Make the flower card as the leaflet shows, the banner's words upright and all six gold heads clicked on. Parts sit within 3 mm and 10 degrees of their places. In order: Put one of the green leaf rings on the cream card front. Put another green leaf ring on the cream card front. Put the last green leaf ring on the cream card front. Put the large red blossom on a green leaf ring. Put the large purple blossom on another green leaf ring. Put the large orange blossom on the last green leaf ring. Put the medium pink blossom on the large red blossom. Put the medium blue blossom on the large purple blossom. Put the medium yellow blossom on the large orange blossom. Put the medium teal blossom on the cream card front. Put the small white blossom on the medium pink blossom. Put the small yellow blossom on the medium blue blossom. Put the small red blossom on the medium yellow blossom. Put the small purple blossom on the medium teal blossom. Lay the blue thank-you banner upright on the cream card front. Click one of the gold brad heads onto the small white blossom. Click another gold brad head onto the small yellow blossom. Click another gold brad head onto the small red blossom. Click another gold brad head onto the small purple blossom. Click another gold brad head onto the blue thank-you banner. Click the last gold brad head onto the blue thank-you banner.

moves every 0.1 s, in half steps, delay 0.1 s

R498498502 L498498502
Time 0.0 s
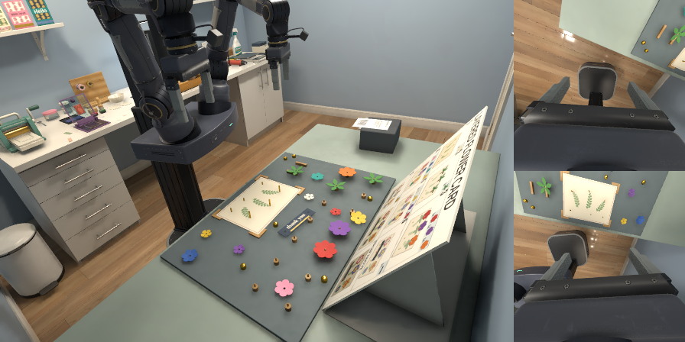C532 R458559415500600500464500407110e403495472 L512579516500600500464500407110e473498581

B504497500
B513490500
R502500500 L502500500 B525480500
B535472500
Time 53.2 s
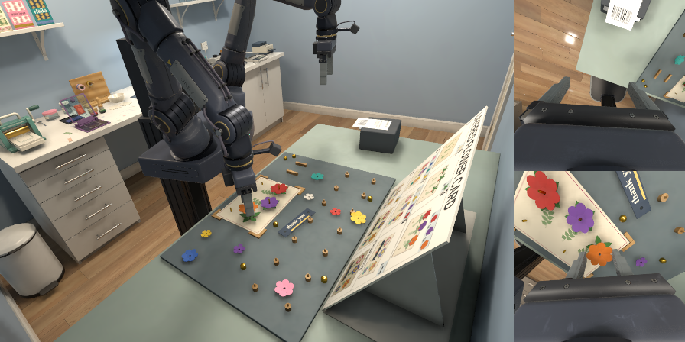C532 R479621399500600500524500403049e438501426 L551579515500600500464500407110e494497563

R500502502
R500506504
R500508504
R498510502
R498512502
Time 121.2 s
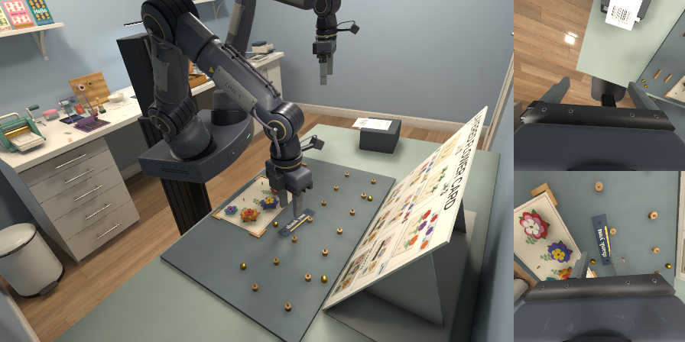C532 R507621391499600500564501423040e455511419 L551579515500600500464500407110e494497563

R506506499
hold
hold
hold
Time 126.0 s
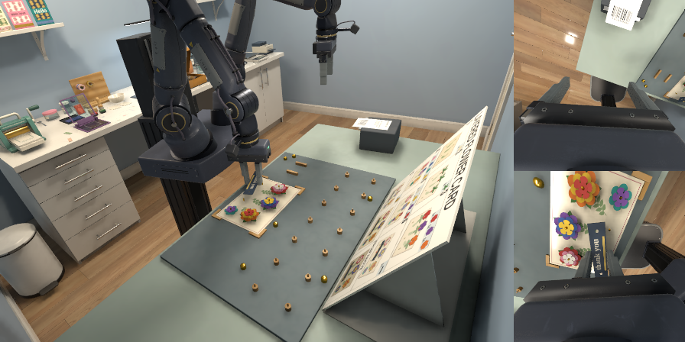C532 R482621426500600500405500532027e448495449 L551579515500600500464500407110e494497563

R496526504500556500500
R498514500500528500500
hold
hold
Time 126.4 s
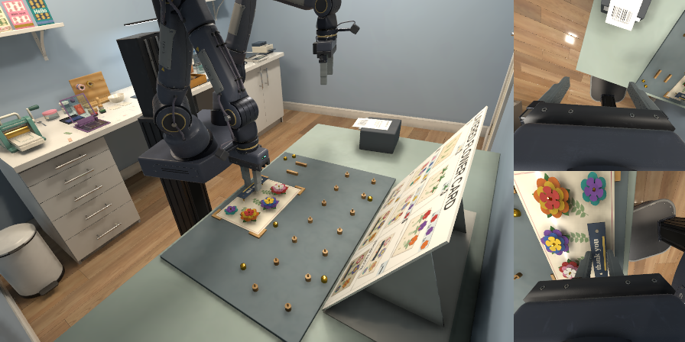C532 R481626427500600500420500560027e455497451 L551579515500600500464500407110e494497563

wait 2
R498500502
R496506502
R494510501
R496510500
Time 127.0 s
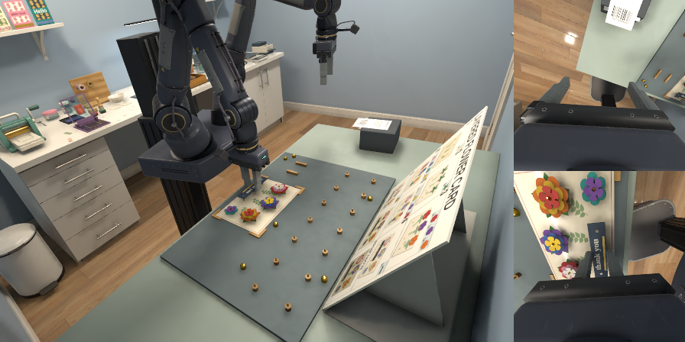C532 R481626427500600500420500560027e455497451 L551579515500600500464500407110e494497563

R498510500
R498510500
R498510502
R498508502
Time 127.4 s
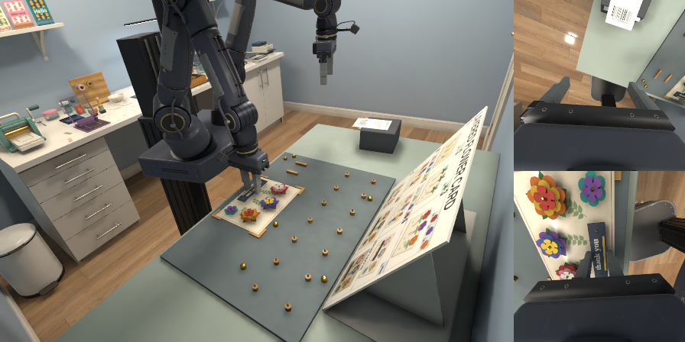C532 R480629427500600500420500560027e458498450 L551579515500600500464500407110e494497563

hold
hold
R498498500500500500511
hold
hold
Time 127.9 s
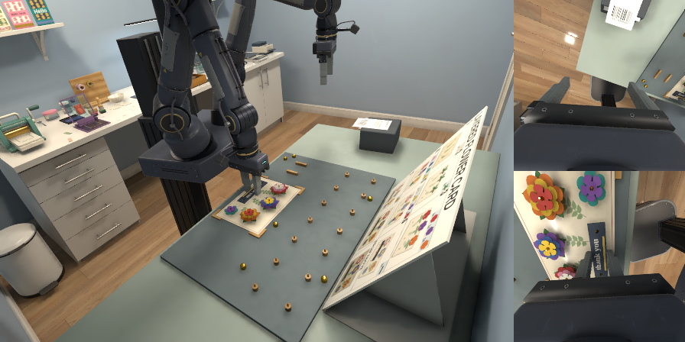C532 R480630427500600500420500560027e459499449 L551579515500600500464500407110e494497563

hold
hold
R500490502
R500478500500498500500
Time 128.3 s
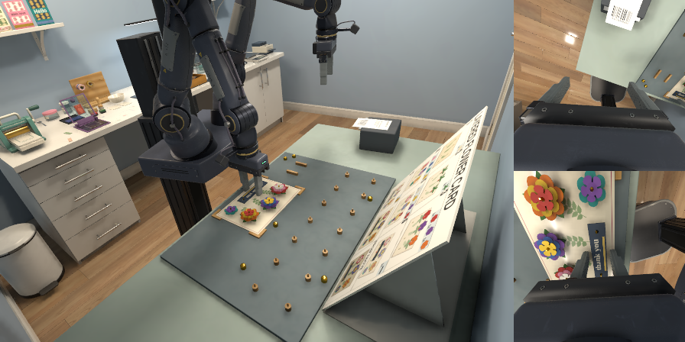C532 R480630427500600500420500560038e458499449 L551579515500600500464500407110e494497563

R503468492500480500500
R506464482500456500500
R513466467500442500500
R518468455500438500500
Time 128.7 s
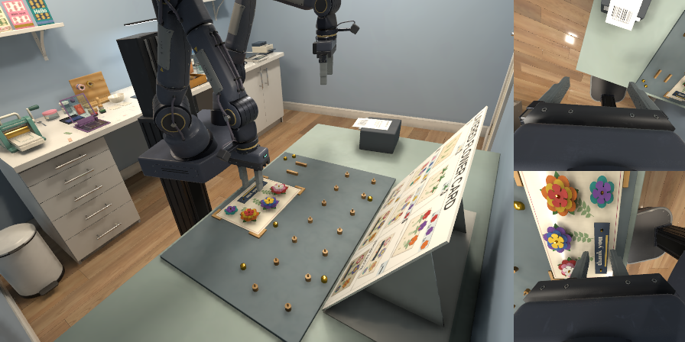C532 R481624425500600500412500547038e453497450 L551579515500600500464500407110e494497563

R521474450500438500500
R521480448500438500500
R521486446500440500500
R521492446500440500500
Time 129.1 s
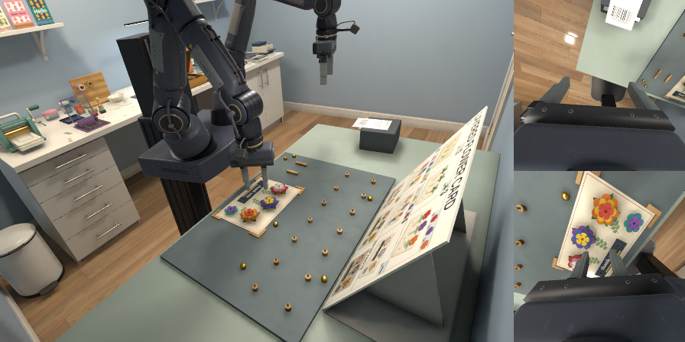C532 R485619415500600500400500504038e448497443 L551579515500600500464500407110e494497563

R521496444500438500500
R523500444500438500500
R523504444500438498500
R523510446498438498500
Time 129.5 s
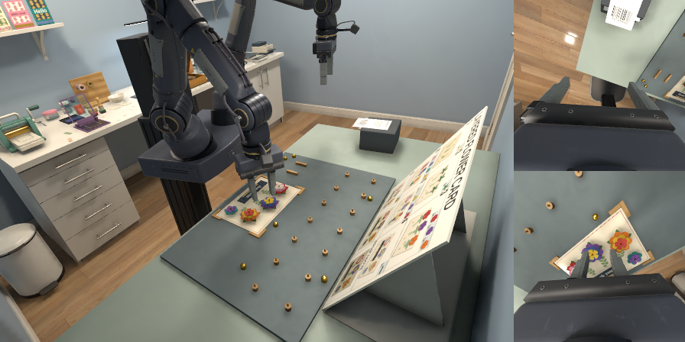C532 R490618403499600501408500461038e450500435 L551579515500600500464500407110e494497563

R519514449498438500500
R516518459500438500500
R510518473500458500500
R505516484
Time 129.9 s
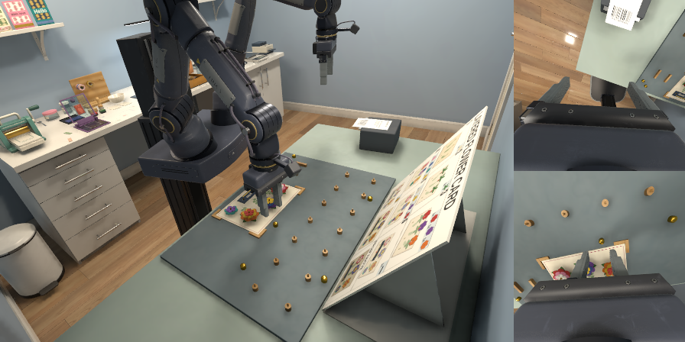C532 R494621393500600500434500425038e454505428 L551579515500600500464500407110e494497563

R503508494
hold
hold
hold
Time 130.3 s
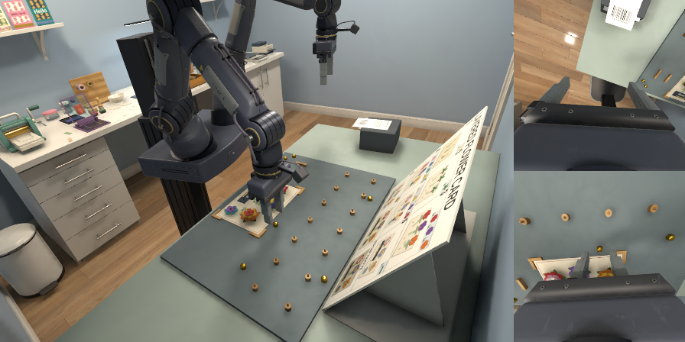C532 R495623390500600500440500420038e455507425 L551579515500600500464500407110e494497563

hold
R500506500500500500486
R500514500
R498518500
R498518500
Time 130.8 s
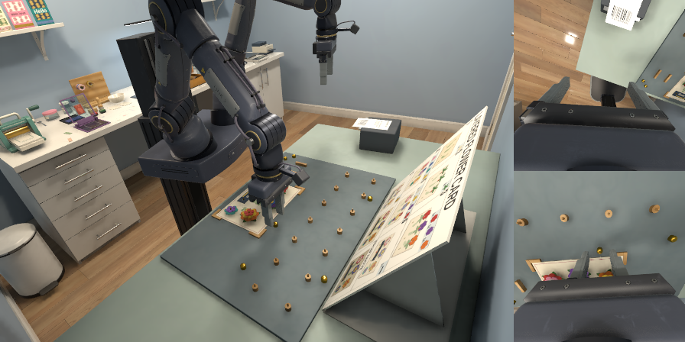C532 R496625390500600500440500420037e456508425 L551579515500600500464500407110e494497563

R500518500
R500518502
R498512502
R498508502
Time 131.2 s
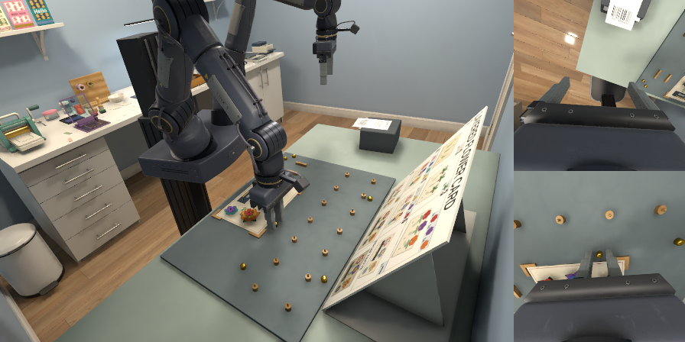C532 R496629390500600500440500420024e458510423 L551579515500600500464500407110e494497563

hold
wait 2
R498498502500500500484
hold
hold
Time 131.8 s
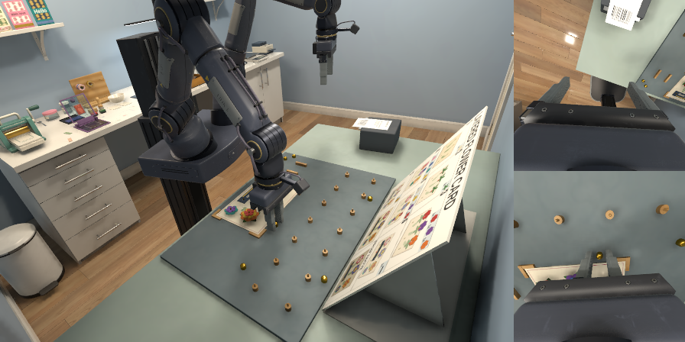C532 R495630390500600500440500420024e459510423 L551579515500600500464500407110e494497563

hold
R500498500
hold
R498488502500500498496
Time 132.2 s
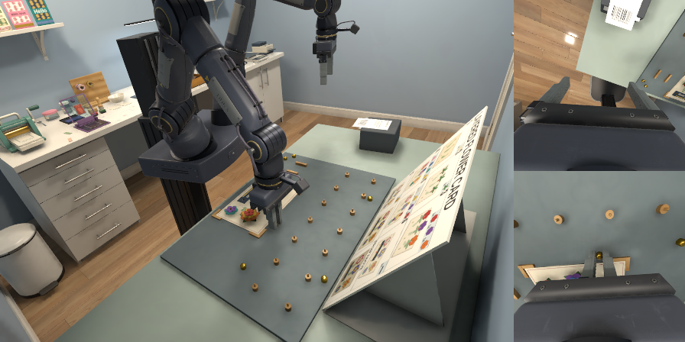C532 R495630390500600500440500420012e459510423 L551579515500600500464500407110e494497563

R498468502
R501450514500498500500
R503444538498496500500
R506450569500494500500
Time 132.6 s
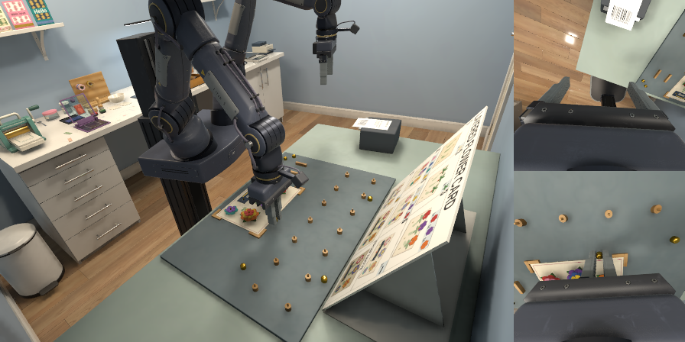C532 R496625391500600501440501420012e456508425 L551579515500600500464500407110e494497563

R508464591500496500500
R509482603500496502500
R510498609500494502500
R510510595502494500500
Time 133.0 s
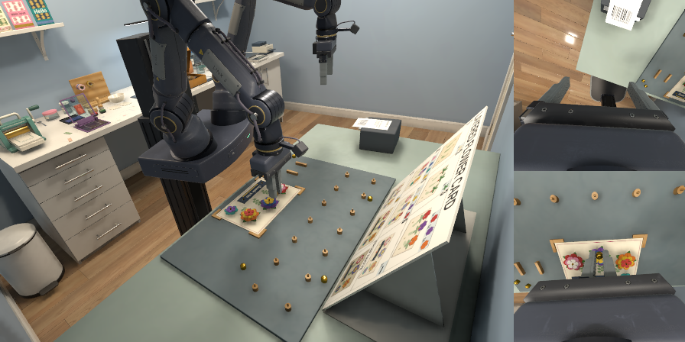C532 R497617408500600500443500418012e451501434 L551579515500600500464500407110e494497563

R506516569502496500500
R502518542500496500500
R500516522
R499510510500500498500
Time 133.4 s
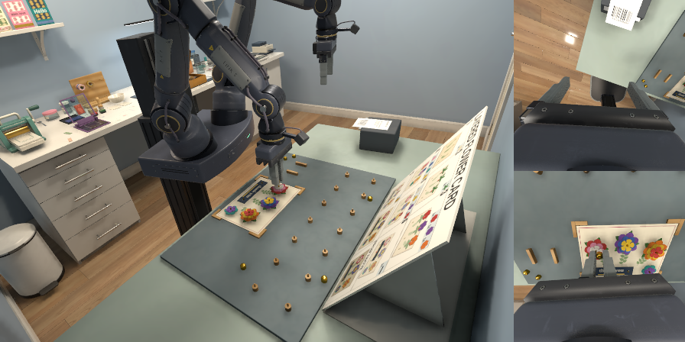C532 R499620423499600500446500416012e453500439 L551579515500600500464500407110e494497563

R498504504
R498500502
hold
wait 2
R500502500
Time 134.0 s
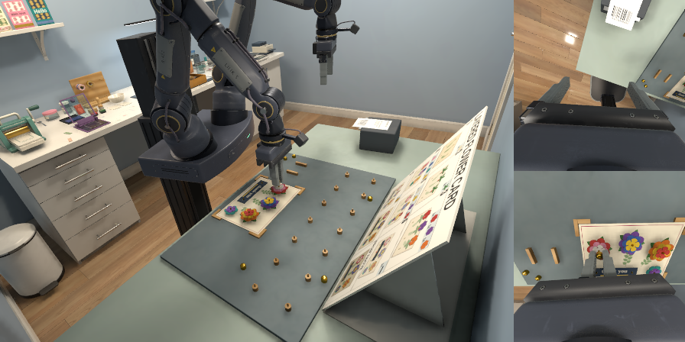C532 R499622424500600500446500416012e454500439 L551579515500600500464500407110e494497563

R500506502
R500510502
R500510502
R498510502
